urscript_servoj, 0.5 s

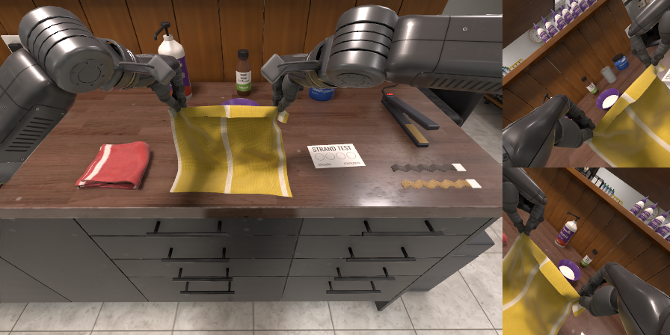R joints 126 35 -108 105 66 -51 65, 569 -61 1084, 30 11 -95, 89 32 32, 0, tips 14 41 124, 22 50 125, 7 47 123, -10 43 56, -22 42 51. L joints 79 40 -46 109 51 -82 36, 569 150 1084, 31 -9 -95, -90 29 -32, 0, tips 13 -41 125, 24 -47 125, 5 -50 125, -10 -43 56, -22 -42 51. Torso joints 241. Base. Head 0 39. Camera 123 0 1333, 72 0 -70, 0 -100 0
servoj([2.1965, 0.6159, -1.8802, 1.8384, 1.1432, -0.8836, 1.1418]) # right
rq_move(255) # right
set_thumb([0.014, 0.041, 0.124]) # right
set_index([0.022, 0.050, 0.125]) # right
set_middle([0.007, 0.047, 0.123]) # right
set_ring([-0.010, 0.043, 0.056]) # right
set_little([-0.022, 0.042, 0.051]) # right
servoj([1.3827, 0.7032, -0.8028, 1.8998, 0.8988, -1.4250, 0.6279]) # left
rq_move(255) # left
set_thumb([0.013, -0.041, 0.125]) # left
set_index([0.024, -0.047, 0.125]) # left
set_middle([0.005, -0.050, 0.125]) # left
set_ring([-0.010, -0.043, 0.056]) # left
set_little([-0.022, -0.042, 0.051]) # left
set_torso([0.241])
set_base([0.000, 0.000, 0.0000])
set_head([-0.0016, 0.6809])

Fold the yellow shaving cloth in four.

servoj([2.1465, 0.5734, -1.9155, 1.7389, 1.1411, -0.8215, 1.1009]) # right
set_thumb([0.019, 0.070, 0.110]) # right
set_index([0.019, 0.034, 0.118]) # right
set_middle([0.004, 0.037, 0.118]) # right
set_ring([-0.010, 0.043, 0.055]) # right
set_little([-0.021, 0.042, 0.051]) # right
servoj([1.3724, 0.6831, -0.8477, 1.7979, 0.8917, -1.3517, 0.5850]) # left
set_thumb([0.018, -0.072, 0.110]) # left
set_index([0.019, -0.035, 0.119]) # left
set_middle([0.005, -0.036, 0.118]) # left
set_little([-0.021, -0.041, 0.052]) # left
set_base([0.000, 0.000, 0.0002])
